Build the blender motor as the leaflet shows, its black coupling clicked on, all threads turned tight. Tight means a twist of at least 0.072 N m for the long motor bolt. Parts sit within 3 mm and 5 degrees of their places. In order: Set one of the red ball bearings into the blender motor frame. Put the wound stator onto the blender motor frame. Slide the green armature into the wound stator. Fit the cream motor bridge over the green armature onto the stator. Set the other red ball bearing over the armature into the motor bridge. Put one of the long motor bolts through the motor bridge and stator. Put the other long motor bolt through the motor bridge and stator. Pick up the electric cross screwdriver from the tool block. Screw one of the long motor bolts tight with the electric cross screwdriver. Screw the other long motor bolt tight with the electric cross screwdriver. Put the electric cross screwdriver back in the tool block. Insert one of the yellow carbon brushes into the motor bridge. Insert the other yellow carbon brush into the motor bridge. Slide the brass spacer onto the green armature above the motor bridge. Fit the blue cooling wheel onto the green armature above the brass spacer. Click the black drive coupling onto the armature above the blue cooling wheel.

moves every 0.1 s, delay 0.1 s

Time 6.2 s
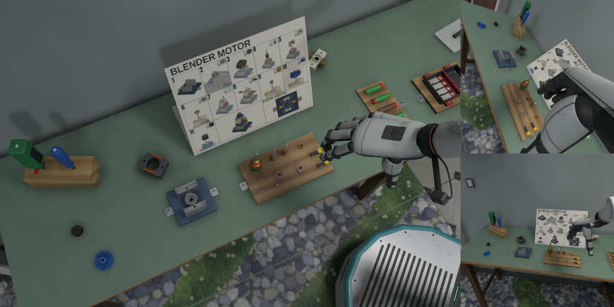C567 R580718332500600500412500547136t521485675i530648677m506649678r482650673l460647646e693617269

hold
R500499500i499500500m500497500
Ri497500500m500473498r500485502l500497502
Ri494500500m501437479r501441491l502469509
R501500500i493500499m502423446r502416458l509424494
Rm503444439r503428424l511413455
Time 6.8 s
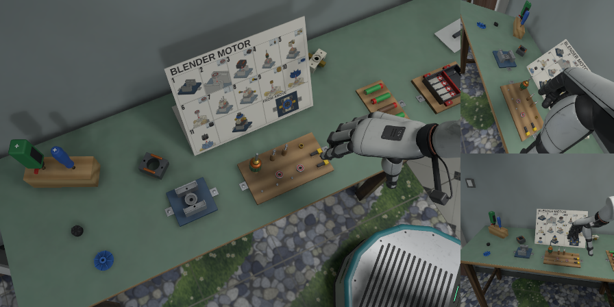C567 R580718332500600500412500547119t521485675i525648677m506601667r483609671l461628653e693617269

Rm502476456r501466433l506444432
Rr501494464l502483451
Rm500498491l501501480
Ri499501500m500500493r501501497l501501493
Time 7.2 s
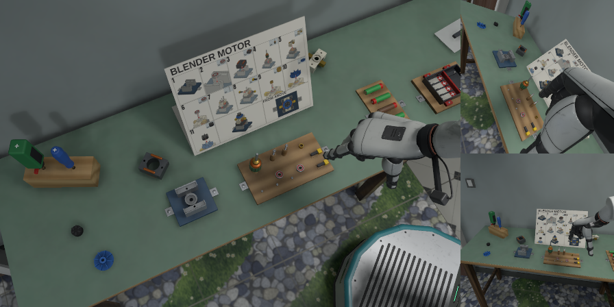C567 R580718332500600500412500547097t521484675i522643678m509562612r485557596l469554591e693617269

R501498500t500506501i499496500l501501495
R501497500t500511501i500490500l500501496
Rt500513501i500488500
R500499500t500513500i500489500
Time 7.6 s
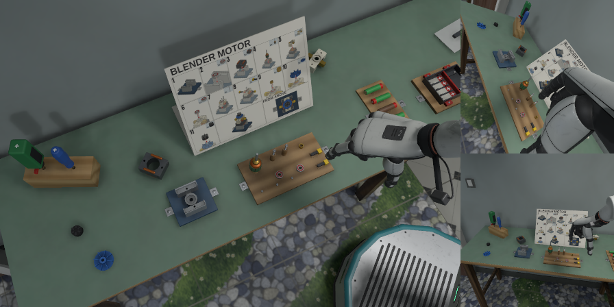C567 R580718332500600500412500547085t522493676i521635678m509562606r486557594l470555585e693617269

Rt500512500i500488500
Rt500513500i500488500
Rt500513500i500489500
Rt500512500i500488495
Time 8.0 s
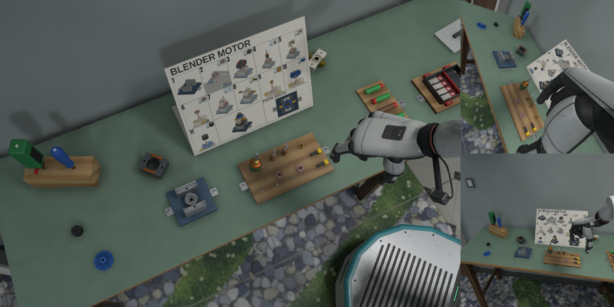C567 R580718332500600500412500547061t522508677i521620678m509562606r486557594l469555585e693617269

Rt500510499i500488489 B500501499
Rt500509494i501488482 B502505497
Rt500510486i502489483 B504512492
Rt500509485i502490490 B507521486
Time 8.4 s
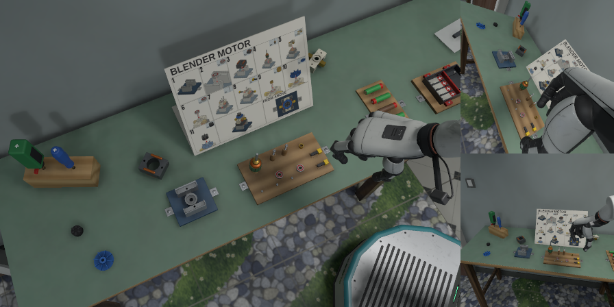C567 R580718332500600500412500547039t522522673i522604663m509562606r486557594l469555585e692617268

Rt500503491i502490496 B510528481
Rt502506490i501494499 B512535477
Rt502510493i501495500 B514541473
R500499500t502511494i500495500 B517547468
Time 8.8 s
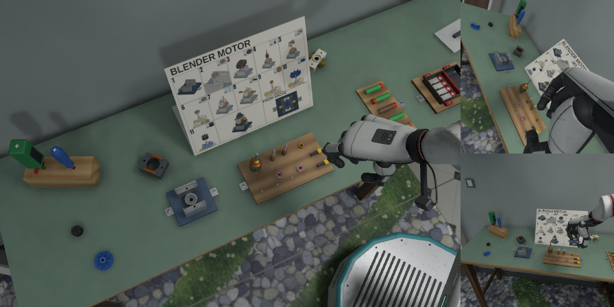C567 R574718330500600499415500553025t523531658i524593656m509562605r486557594l469555585e683617260

Rt501509498i500496500 B519552465
Rt501504500 B521557462
B522559461
Rt500501500 B524562458
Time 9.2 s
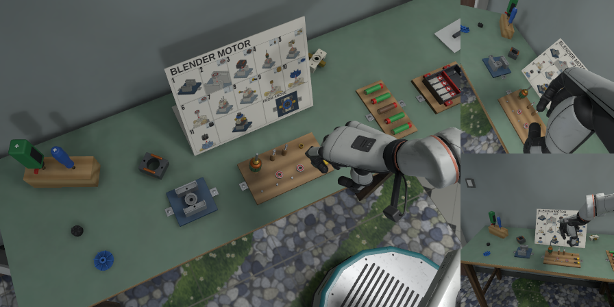C567 R564718327500600500420500561013t524541654i525590657m509562605r486557594l469555585e664617246

Rt500503500 B525565455
Rt500501499i501496499 B525566455
Rt500499500i500499500 B524566456
Rt500502499i500497499 B524565456
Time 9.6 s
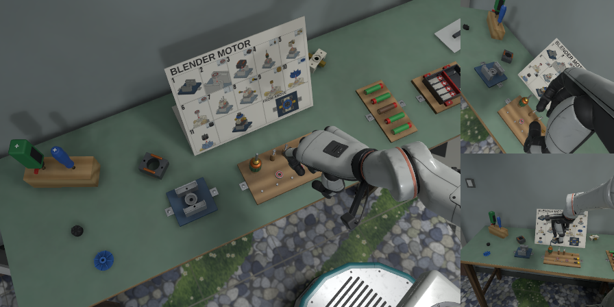C567 R548718325500600500430500572010t525543654i525588656m509562605r486557594l469555585e639617231

Rt500501500i500501500 B524563457
Ri500501500 B523560459
Rt500500501 B521557462
B519552465
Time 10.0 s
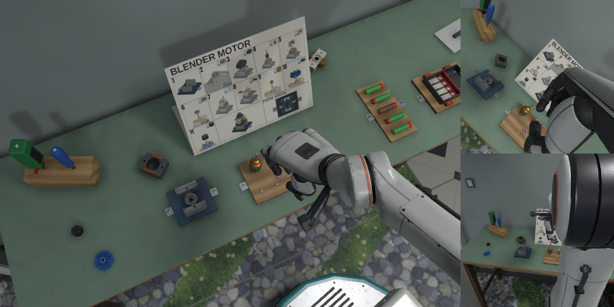C567 R534718325500600500440500580010t525544654i525589656m509562605r486557594l469555585e612617220

B517546469
B515542472
B512535476
B509528481
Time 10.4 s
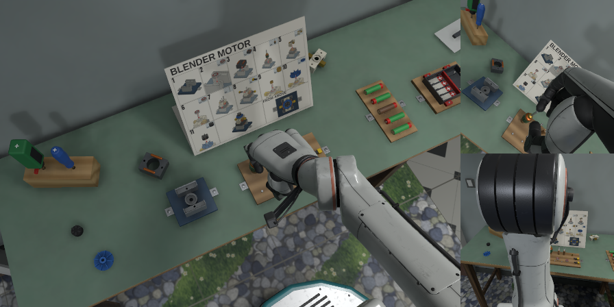C567 R524718326500600500448500585010t525544655i525589656m509562605r486557594l469555585e591617214

B507521486
B505513491
B502506496
hold
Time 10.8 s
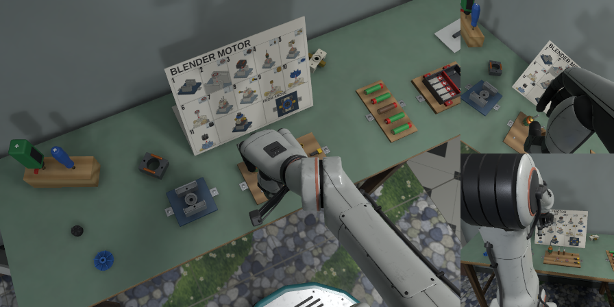C567 R520718327500600500451500587010t525544655i525589656m509562605r486557594l469555585e581617212

hold
hold
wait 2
R501500501
R504500503501501499500
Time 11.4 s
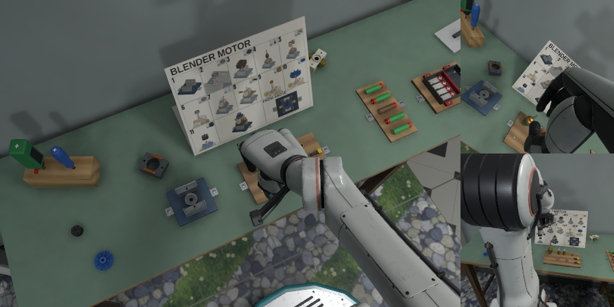C567 R521718327500600500451500587010t525544655i525589656m509562605r486557594l469555585e581617212

R508501506501502499500
R511502510502503498500
R515503514503504497500
R519504517503505497500
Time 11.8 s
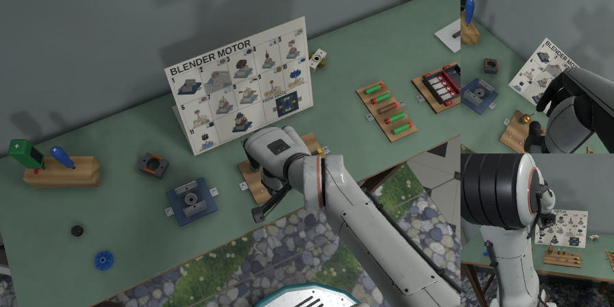C567 R524718330502600501453500589010t525544655i525589656m509562605r486557594l469555585e580617213

R522504519504506497500
R525504522505507496500
R527504523506507496500
R529504525506506496500
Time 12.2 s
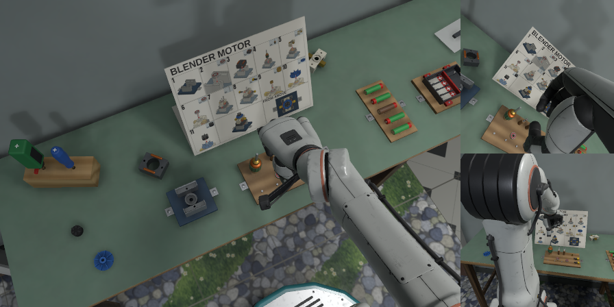C567 R533720338507600506461497592010t525544655i525589656m509562605r486557594l469555585e578617216

R531504527507506495500
R531504527507506496500
R530503526508505496500
R531504525508504497500
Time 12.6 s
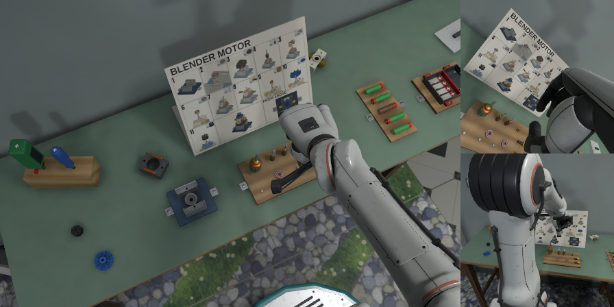C567 R546722351513598514470491595010t525544655i525589656m509562605r486557594l469555585e576616222

R530504524507503498500
R529505522506503498500
R527506519505502498500
R526509516504500499500
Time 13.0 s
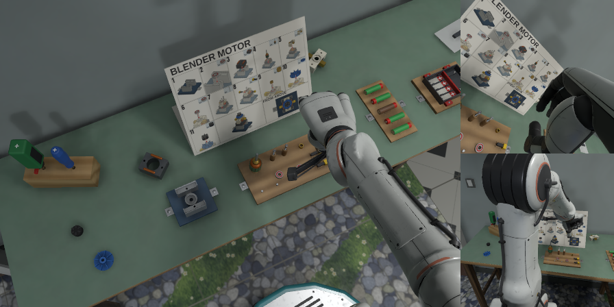C567 R559725362517596522474483595010t525544655i525589656m509562605r486557594l469555585e575617228

R525511514503499501500
R522512510502498502500
R519513507500498502500
R515515503498497503500
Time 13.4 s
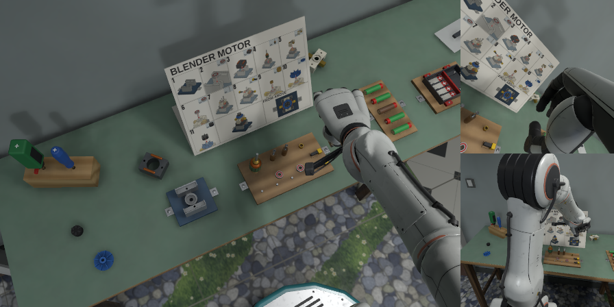C567 R568731368515595526473479594010t525544655i525589656m509562605r486557594l469555585e576618236

R506513501497496506500
R496513498496494508500
R490513496495494508500
R489512493494495508500
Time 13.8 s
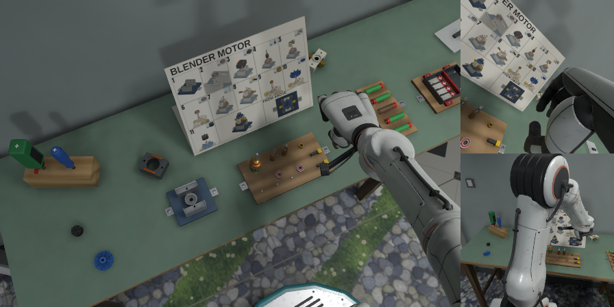C567 R570738369506597523469480593010t525544655i525589656m509562605r486557594l469555585e578619242

R489513490493495508500
R491513488493496507500
R493513487492496506500
R495511486492496505500
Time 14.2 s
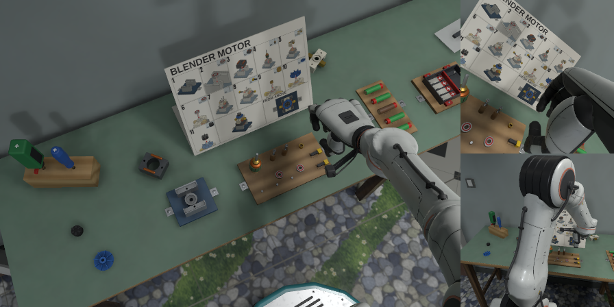C567 R565744364494599513464486592010t525544655i525589656m509562605r486557594l469555585e579620247

R496511486492497504500
R498510487492498504500
R499508489493499503500
R499506490495499502500
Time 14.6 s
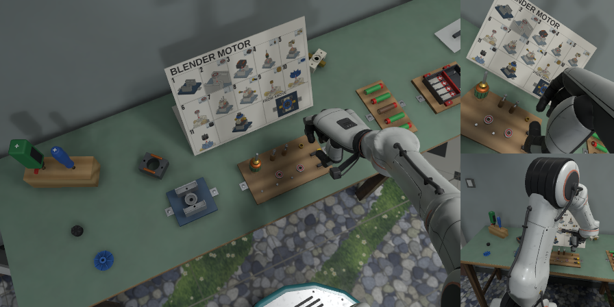C567 R563749358487599500460495592010t525544655i525589656m509562605r486557594l469555585e580622251

R499504492496499502500
R500502494497499501500
hold
hold
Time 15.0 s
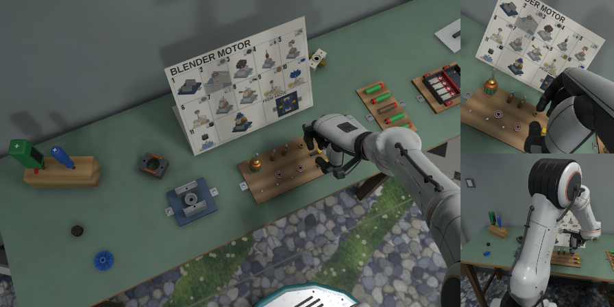C567 R562751354484599493459500591010t525544655i525589656m509562605r486557594l469555585e581622252

hold
R500500499
hold
R498507501
R495517503
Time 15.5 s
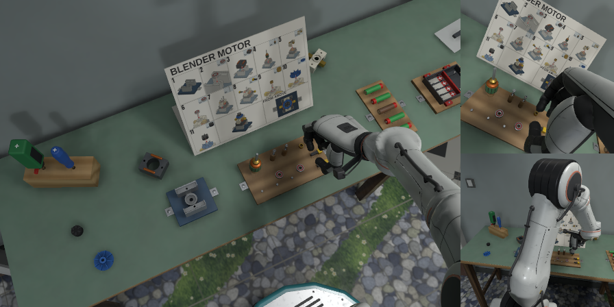C567 R562752354484599493459500591010t525544655i525589656m509562605r486557594l469555585e581622252

R492528504
R491534504499500501500
R493534503
R496530503
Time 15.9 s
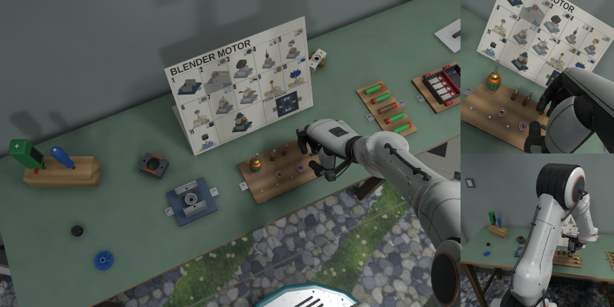C567 R559763356484598492459501591010t525544655i525589656m509562605r486557594l469555585e581626261

R498522502501500500500
R499516500
R500508499
hold
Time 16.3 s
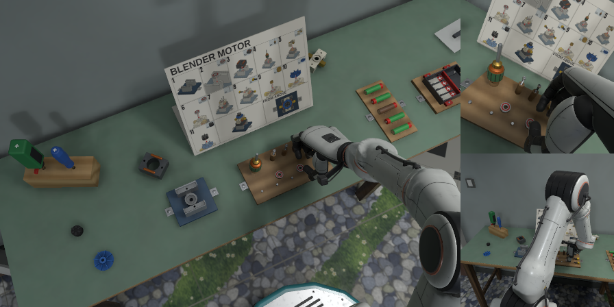C567 R558773357484598491458501591010t525544655i525589656m509562605r486557594l469555585e581631269

hold
R500499499
hold
R500505500
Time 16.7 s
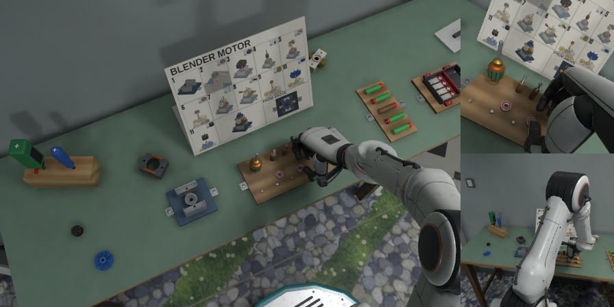C567 R558775357484598492458501591010t525544655i525589656m509562605r486557594l469555585e581631270

R500512500500499500500
R500514499
R501512499
R501507499
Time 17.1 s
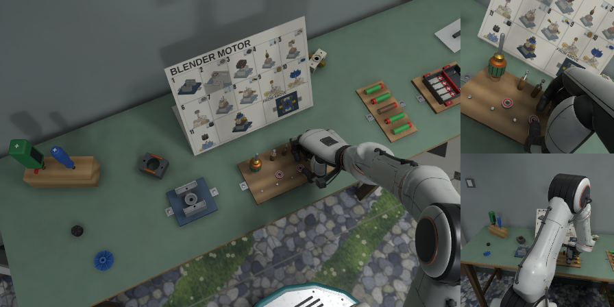C567 R558779357484598491458501591010t525544655i525589656m509562605r486557594l469555585e581633273

hold
hold
hold
hold
hold
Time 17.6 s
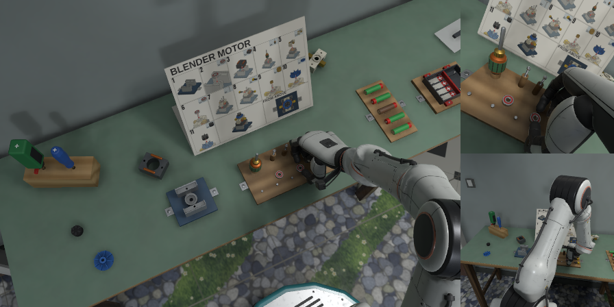C567 R558781357484598492458501591010t525544655i525589656m509562605r486557594l469555585e582634274

R500498499
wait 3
Rt500505500i500496500
Ri500495500
hold
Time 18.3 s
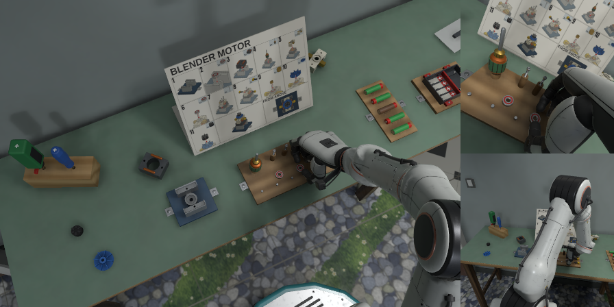C567 R558781357484598492458501591009t525545655i525589656m509562605r486557594l469555585e582634274

Rt500503500i501495500
Rt500499499i500499499
Rt500501498i500497498m500500498r500500498l501501498
Rt500504497i500495497m500500495r500500496l501501496
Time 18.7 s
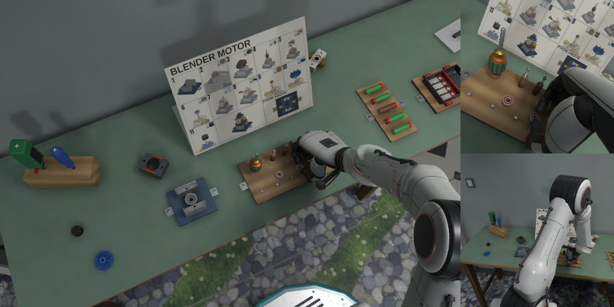C567 R558781357484598492458501591004t525548655i525585657m509562605r486557594l469555585e582634274

Ri501495498r500500496
Rt501506498i501494498m500500495r500500496l501501496
Rm500500496r500500496l501501496
Rm500500496r500501496
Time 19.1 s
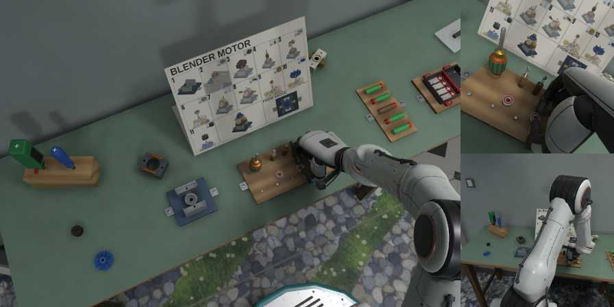C567 R558781357484598492458501591005t524547654i525585657m509562600r486557589l470556580e582634274

Rm500500496r500501496l500501497
Rm500500496r500501496l500501497
R500495498m500500496r500501496l500501497
R501486496500499500500m500500496r500501496l500501497
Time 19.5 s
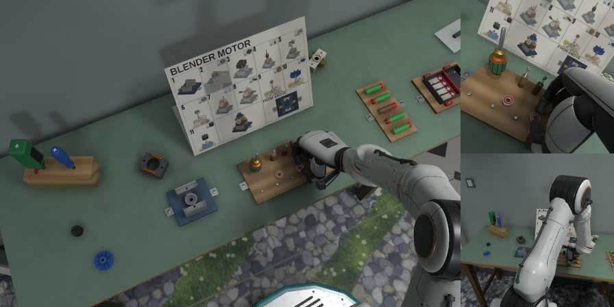C567 R558781357484598492458501591005t525547654i525585657m509562595r486558584l470558576e582634274

R501475492500496500500
R499466483500491500500m500501497r499502498l500501498
R493463475500486500500
R482464471499483500500
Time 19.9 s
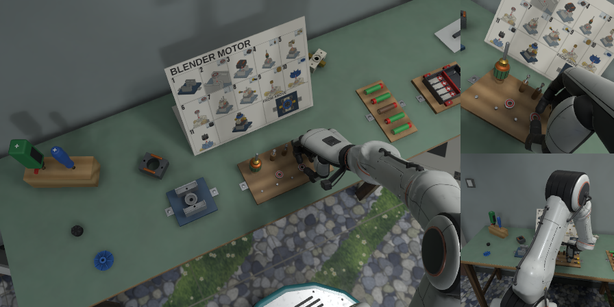C567 R558771353484598491452500588005t525547654i525585657m509562590r486559580l469559573e582629266

R473470472499482501500
R466475474498481501500
R463481477498481501500
R461486480499482501500
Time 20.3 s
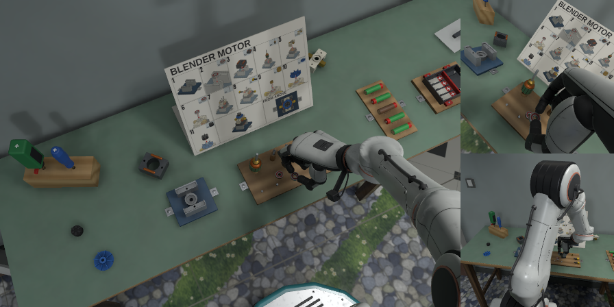C567 R548758341487598487431500572005t525547654i525585657m509563589r486560580l469559572e579623255

R460489482499482501500
R459492484498481501500
R459495485498481501500
R457497486499481501500
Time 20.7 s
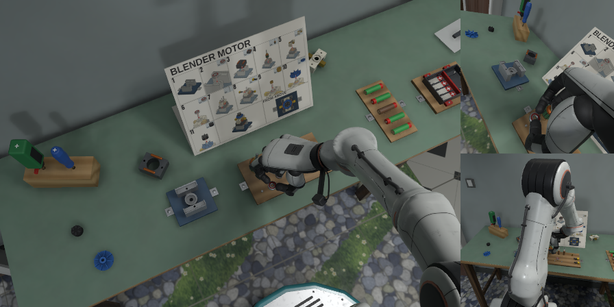C567 R531753333492598483414501550005t525547654i525585657m509563589r486560580l469559572e574623253

R457499488499482502500
R456501490499482502500
R456503491499482502500
R456506493500482502500
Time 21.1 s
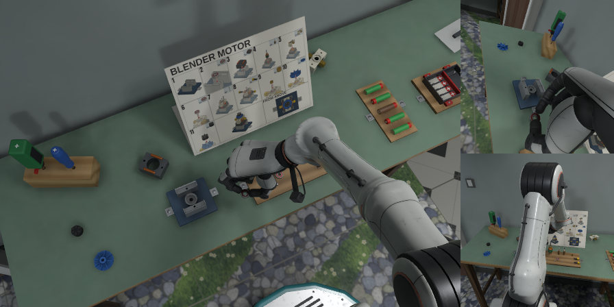C567 R512752328497598481403501524005t525547654i525585657m509563589r486560580l469559572e567625258

R453509495500482502500
R452513498499482501500
R454518503499483501500
R458523508499484502500
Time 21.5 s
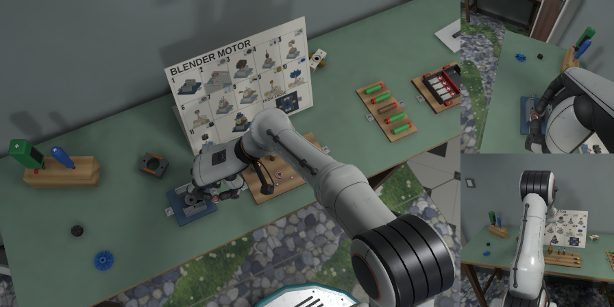C567 R492756326502598480400501496005t525547654i525585657m509563589r486560580l469559572e557633268

R467525511500487502500
R479526512500491502500
R490524510500495502500
R497519505
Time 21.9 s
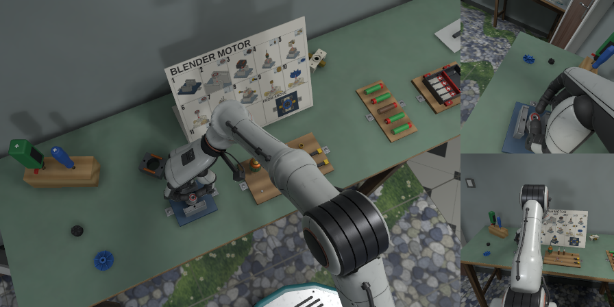C567 R478767330506598479403501476005t525547654i525585657m509563589r486560580l469559572e546647280

R500513501501500501500
hold
hold
hold
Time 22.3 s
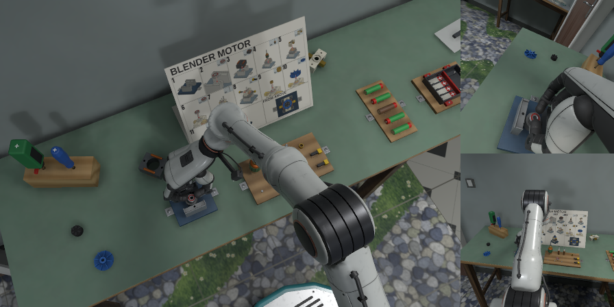C567 R477773331505598480403500474005t525547654i525585657m509563589r486560580l469559572e544651283

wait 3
R501500499
hold
hold
R501499500
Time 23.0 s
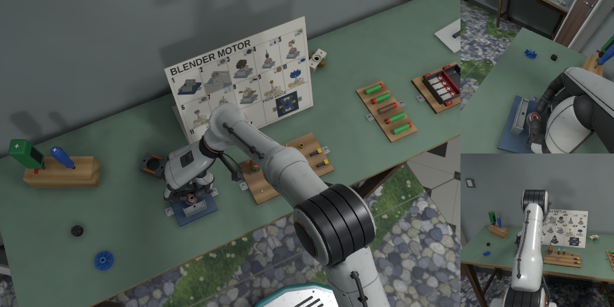C567 R477773331505598480403500474005t525547654i525585657m509563589r486560580l469559572e544651283

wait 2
R500501500
R499503500
R498504500
R499503500
